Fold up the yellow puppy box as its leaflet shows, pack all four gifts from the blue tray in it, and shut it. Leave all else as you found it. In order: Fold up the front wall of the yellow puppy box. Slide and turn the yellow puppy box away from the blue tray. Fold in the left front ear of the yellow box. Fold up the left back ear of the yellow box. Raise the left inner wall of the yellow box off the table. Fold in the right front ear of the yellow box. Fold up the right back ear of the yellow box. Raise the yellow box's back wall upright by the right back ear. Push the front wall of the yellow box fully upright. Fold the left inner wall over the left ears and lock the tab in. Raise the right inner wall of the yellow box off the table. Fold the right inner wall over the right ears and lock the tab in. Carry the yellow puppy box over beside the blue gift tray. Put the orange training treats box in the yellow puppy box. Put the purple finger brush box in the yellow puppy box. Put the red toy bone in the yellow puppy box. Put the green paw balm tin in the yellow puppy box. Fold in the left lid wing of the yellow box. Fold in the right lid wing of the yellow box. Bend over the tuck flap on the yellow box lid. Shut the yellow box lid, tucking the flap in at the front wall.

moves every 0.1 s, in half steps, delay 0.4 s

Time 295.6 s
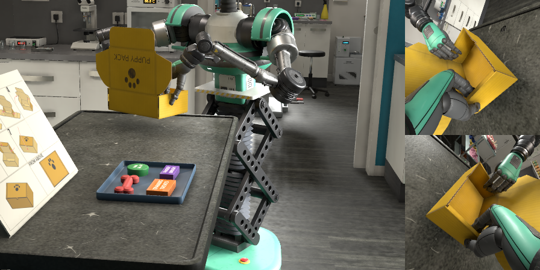C514 R431594759483596478579500439004t515532624i521551626m504552625r488552622l473551610e409562863 L473591728480595474579499439005t515465624i521446626m505445625r487445621l472447609e571581744

B496502496
B492505491
B487509486
R502498504 B482513481
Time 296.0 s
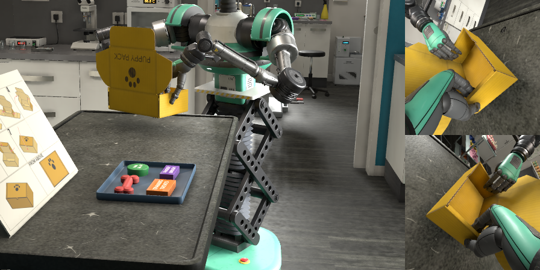C514 R431594759483596478580500439004t515532624i521551626m504552625r488552622l473551610e410562863 L473591728480595474579500439005t515465624i521446626m505445625r488445621l472447609e571581744

B477516477
B472518472
B469521468
B465524463
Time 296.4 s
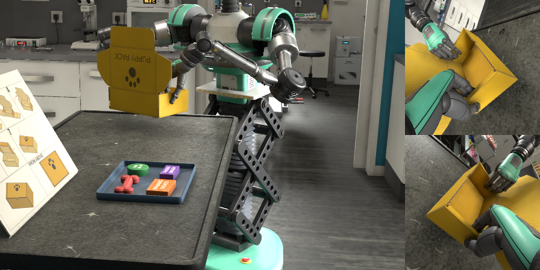C514 R431594762483596478578500438004t515532624i521551626m504552625r488552622l473551610e413562867 L473591731480595475578499437005t515465624i521446626m505445625r488445621l472447609e572581744

B462527459
B458530455
B455532453
B452534450
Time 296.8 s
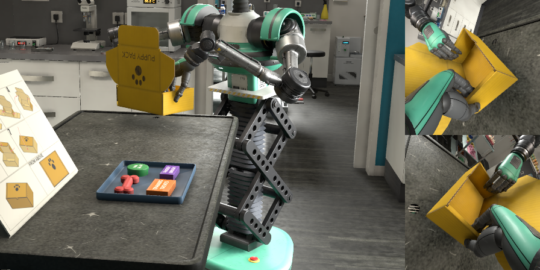C514 R438594775481596480573500431004t515532624i521551626m504552625r488552622l473551610e431562884 L477591741478595477572499431005t515465624i521446626m505445625r488445621l472447609e577581746

B450536447
B448538444
B446539442
L502500498 B445540441
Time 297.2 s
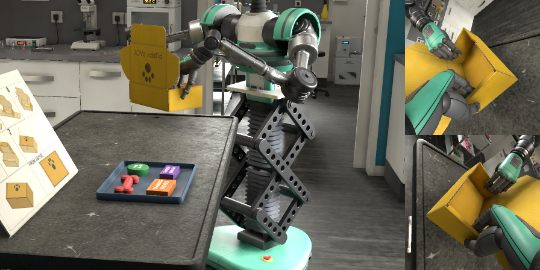C514 R450594793478596482563500423004t515532624i521551626m504552625r488552622l473551610e457562902 L484591754475595480563500422005t515465624i521446626m505445625r488445621l472447609e584581747

B444541439
B443542439
B442542438
B442542439
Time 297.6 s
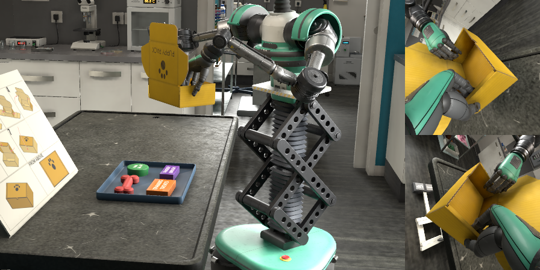C514 R467594814476596486551500414004t515532624i521551626m504552625r488552622l473551610e492562921 L495591770472595484550499413005t515465624i521446626m505445625r488445621l472447609e593581747

B443542439
L502500498502498500500 B444541440
L500500498 B445540441
B447539443
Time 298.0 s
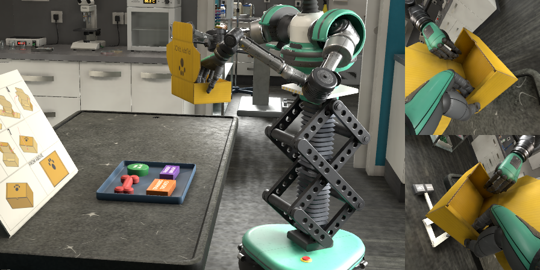C514 R490594833474596490535500406004t515532624i521551626m504552625r488552622l473551610e532562934 L509591785470595488534499406005t515465624i521446626m505445625r488445621l472447609e602581745

B448538445
B451536447
B453533450
Ri499490496m500497498r500499499l501498499 B456531453
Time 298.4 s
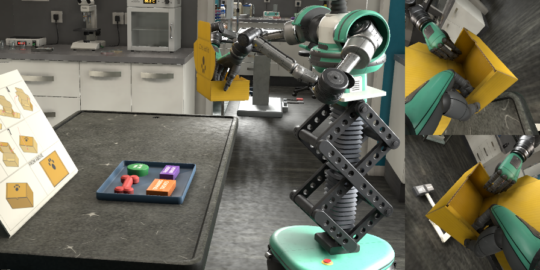C514 R514594847472596495519500402004t515532624i521551626m504552625r488552622l473551610e573562940 L526591796469595494519500402005t515465624i521446626m505445625r488445621l472447609e610581742

Lt502483494m499504498r500504498l501502499 B459529457
B463526461
B466523465
B470520469
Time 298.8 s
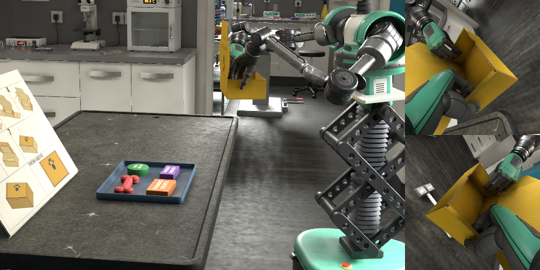C514 R535594855472596498506500400004t515532624i521551626m504552625r488552622l473551610e599562940 L540591804468595498506500400005t515465624i521446626m505445625r488445621l472447609e615581740

B474518473
B479515477
B483511482
B488508487
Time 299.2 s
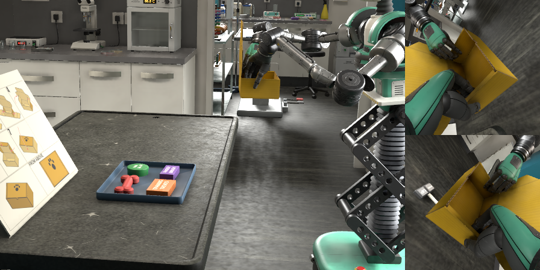C514 R555594861472596502494500400004t515532624i522550626m504552624r487552621l473551609e633562936 L554591809468595502493500400005t515465624i521446626m503445625r487446621l472447609e621581736

B493505493
hold
hold
hold
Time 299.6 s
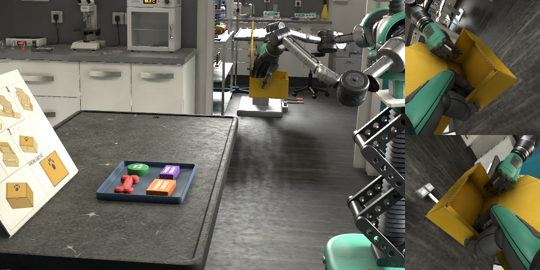C514 R565594862472596504488500401004t515532624i522550626m504552624r487552621l473551609e645562934 L561591811468595504487500401005t515465624i521446626m503445625r487446621l472447609e624581734

Ll500501500
hold
hold
hold
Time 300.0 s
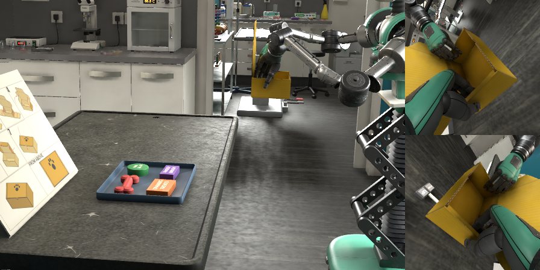C514 R566594863472596504487500401004t515532624i522550626m504552624r487552621l473551609e646562933 L561591811468595504487500401005t515465624i521446626m503445625r487446621l472447609e624581734

Rt501520494r500499500l501499499 Ll501503499
hold
hold
L502498500500500500500
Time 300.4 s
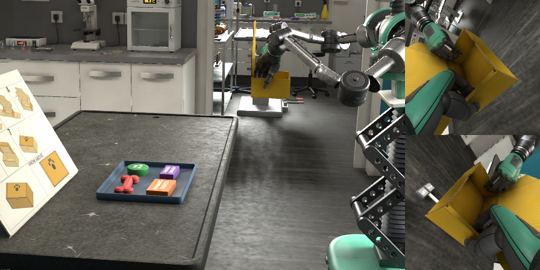C514 R567594863472596504487500401004t515532624i522550626m504552624r487552621l473551609e646562933 L561591811468595504487500401005t515465624i521446626m503445625r487446621l472447609e624581734

B500502500
L500500500 B500506500
B500511500
B501517500
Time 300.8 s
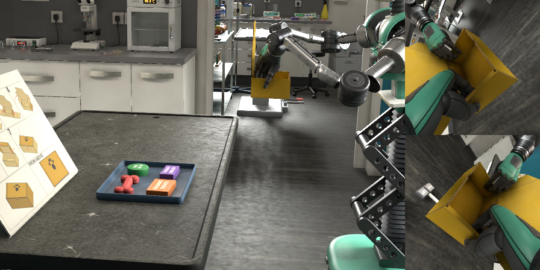C514 R566594863472596504487500401004t515532625i522551626m504552624r487552622l473551609e646562933 L561591811468595504486500401005t515465624i521446626m503445625r487446621l472447609e624581734

B501523500
Rt502520493i499491497l501500500 B501529499
B501534499
B501539499
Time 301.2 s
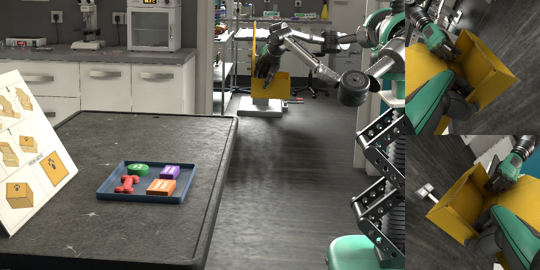C514 R566594861472596504487500401004t515532625i522551626m504552624r487552622l473551609e646562931 L561591809468595504486499401005t515465624i521446626m503445625r487446621l472447609e623581732

Lt501484495m501503499 B501544500
B501548500
B502552500
B502556499
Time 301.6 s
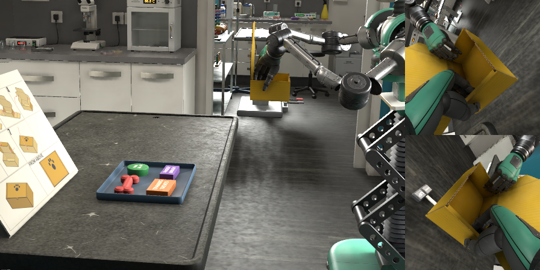C514 R564594849472596504487500401004t515532624i522551626m504552625r487552622l473552609e645562921 L559591797468595504486499401005t515465624i521446626m503445625r487446621l472447609e622581721

L500498498 B502560499
Rt501519493i498489496l499499500 B502564499
B502567499
B502569499
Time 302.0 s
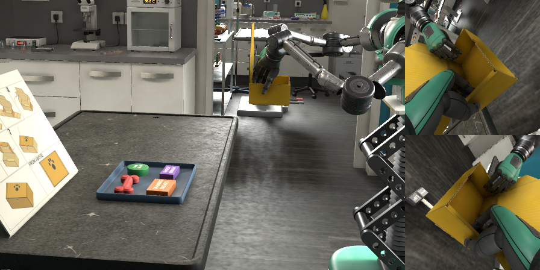C514 R562594829472596504487500401004t515532624i522551626m504552625r487553622l473552609e642562902 L556591777468595504486500401005t515466625i521446626m504445625r487446621l472447609e619581703

B502571499
Rl501498499 B502572499
B502574499
B502574499
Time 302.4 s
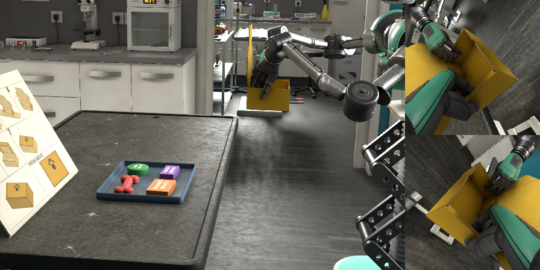C514 R558594804472596504487500401004t515532624i521551626m504552625r487553622l472552610e639562878 L553591752468595504486500401005t515466625i521446626m504445625r487446621l472447609e615581678

B503575499
B503575499
B502575500
B502573500
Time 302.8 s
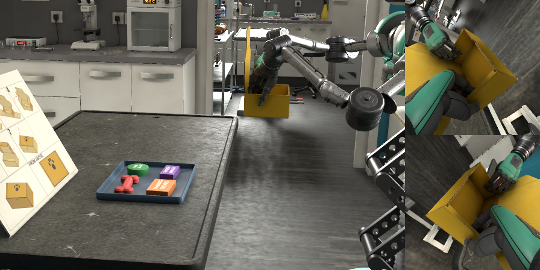C514 R553594772472596504486500401004t515532624i521551626m504552625r487553622l472552609e634562842 L548591720468595504485500401005t515466625i521446626m504445625r487446621l472447609e609581643

R502498500 L502498500 B502571499
B502570499
B502568499
B502565499
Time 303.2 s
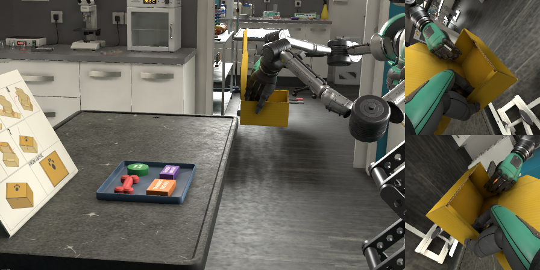C514 R549594746472596504486500401004t515532624i521551626m504552625r487553622l472552609e630562820 L543591695468595504485500401005t515466625i521446626m504445625r487446621l472447609e606581620

B502561499
B502558499
B502554500
B502550499
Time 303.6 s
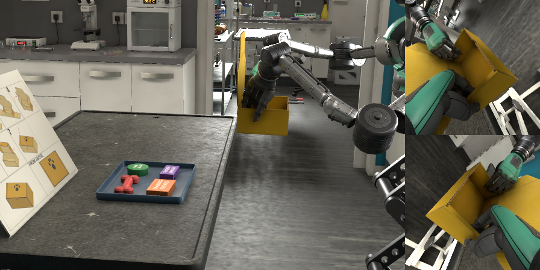C514 R545594716472596504486500401004t515532624i521551626m504552624r487552622l472552609e625562786 L539591664468595505485500401005t515466625i521446626m504445625r487446621l472447609e600581587

B501546500
B501541499
B501536500
B501530499
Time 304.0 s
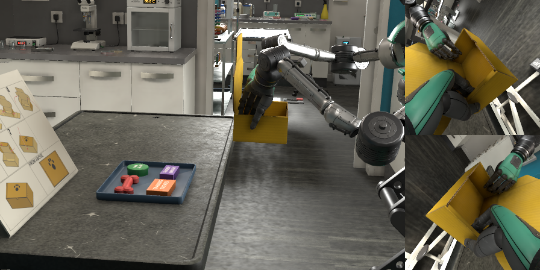C514 R541594695472596504486500401004t515532624i521551626m504552624r487553622l472552609e622562764 L535591643468595505485500401005t515466625i521446626m504445625r487446621l472447609e596581565

L500498504500498500500 B501525500
B501520500
B500514500
B500508500
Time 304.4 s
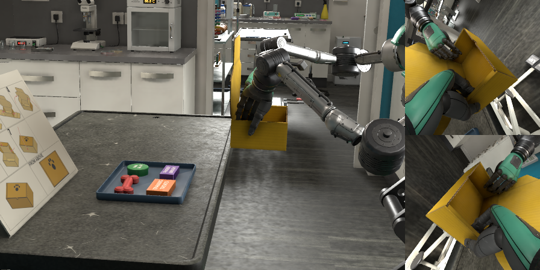C514 R539594680472596504486500401004t515532624i521551626m504552624r487553622l472552609e620562750 L533591628468595505485500401005t515466625i521446626m504445625r487446621l472447609e594581550

B500504500
B503506500
B506512500
B511521500
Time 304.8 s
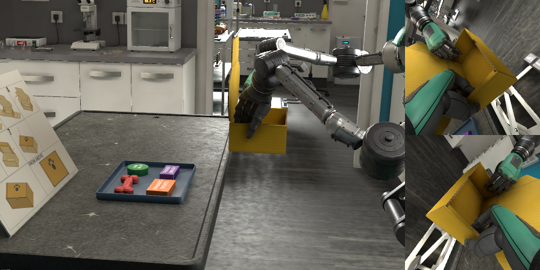C514 R538594674472596505486501401004t515532624i521551626m504552624r487552622l472552609e619562743 L532591622468595505485500401005t515466625i521446626m504445625r487446621l472447609e593581544

B514529500
B518537500
B521543500
B524549500
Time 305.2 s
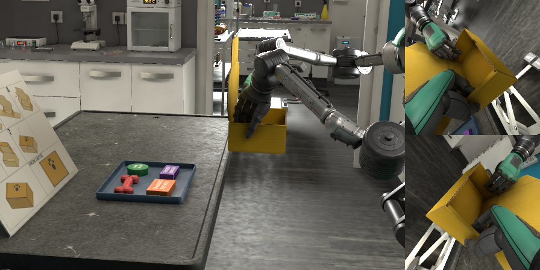C514 R537594672472596504486500401004t515532624i521551626m504552624r487552622l472552609e618562742 L531591621468595504485499401005t515466625i521446626m504445625r487446621l472447609e592581542

B527554500
B529559500
B531564500
B532567500
